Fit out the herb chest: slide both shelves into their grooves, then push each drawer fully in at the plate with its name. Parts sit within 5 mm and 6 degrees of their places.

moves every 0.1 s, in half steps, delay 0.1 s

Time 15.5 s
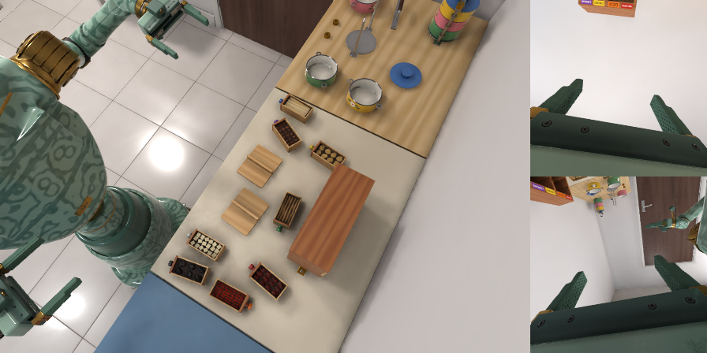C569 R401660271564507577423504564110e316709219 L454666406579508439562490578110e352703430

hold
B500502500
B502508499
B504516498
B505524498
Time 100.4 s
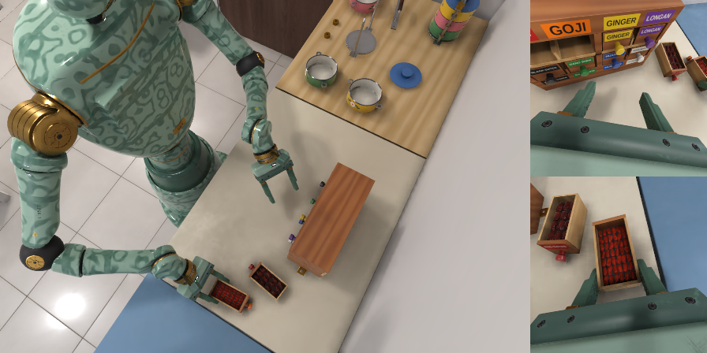C569 R465767258563570467454500411055e362705280 L510742327531571437410500456071e487719430

R500500500500502500490 L471506554500554500500
R501488502500500500490 L471508554501556502500
R502468506500498500490 L472508556501556502500
R509442520500488500500 L473506557501554502500
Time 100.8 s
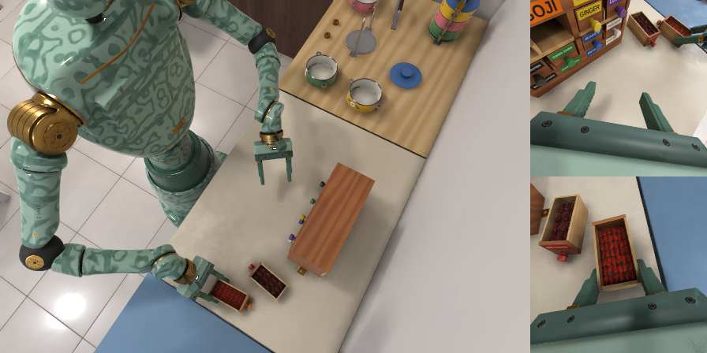C569 R465766258563570467454500411056e362704280 L504744339503571430400500495071e496713448

R517424545500474500500 L471506560500554500500
R523430570500460500500 L473506557500554500500
R527452590500448500500 L474506557501552502500
R530470598499442498500 L480504547501544502500
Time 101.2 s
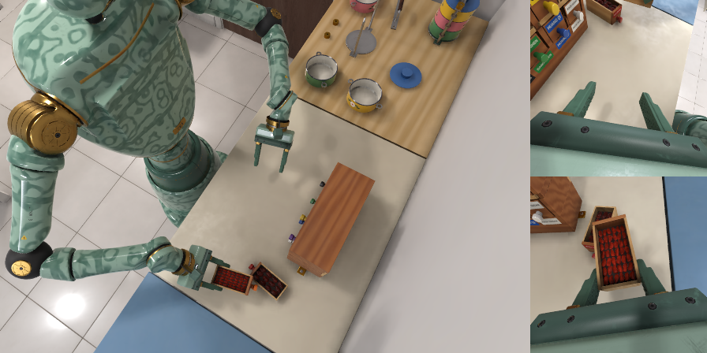C569 R469752270568571482475499403056e361697275 L498745351476571434406500534071e501705459

R529480602501442497500 L486504534500532500500
R528486604502442499500 L492502520500518500500
R528488604500442500500
R526488603500440500500
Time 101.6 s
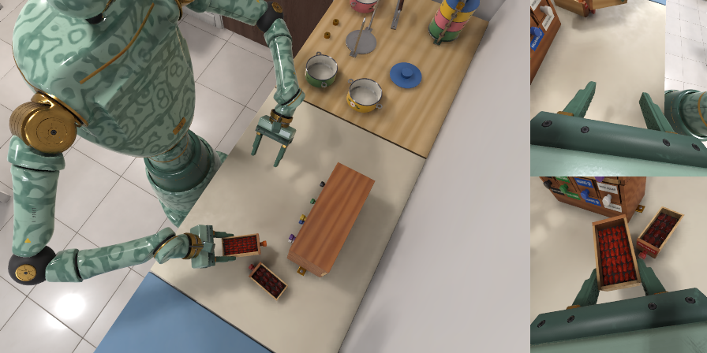C569 R475749291570571512517499401056e366693271 L495746357463571440414499552071e502702462

R525490601500442500500
R523490602500442500500
R521490603502442499500
R520490599502444499500
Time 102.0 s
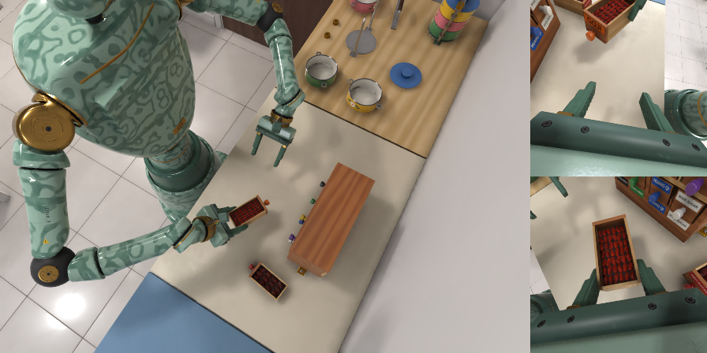C569 R480747313558571540557499418056e378694270 L495746357463571440414499552071e502702462

R519488597500444500500
R516490581500452500500
R512494555500468500500
R504496532502482499500
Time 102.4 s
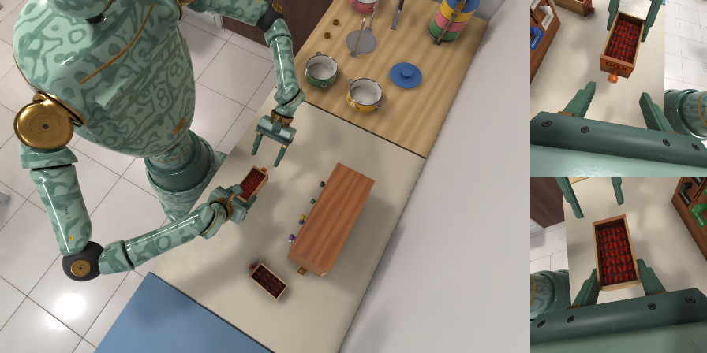C569 R484745332539571558583500445056e394697273 L495746357463571440414499552071e502702462

hold
hold
hold
hold
